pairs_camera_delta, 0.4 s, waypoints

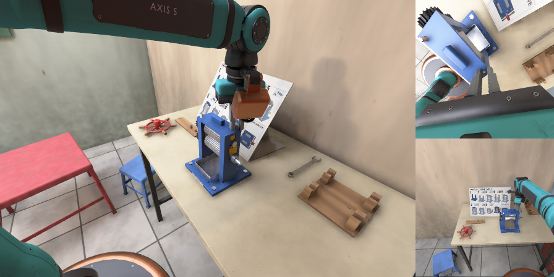R 79 -37 512, 2 84 54, 99 -9 11, 14. Camera 448, -1 -84 -54

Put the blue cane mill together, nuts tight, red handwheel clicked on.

position x=+0 y=-1 z=+0 rotation rx=+0.0 ry=+0.4 rz=+0.3 grip=+10
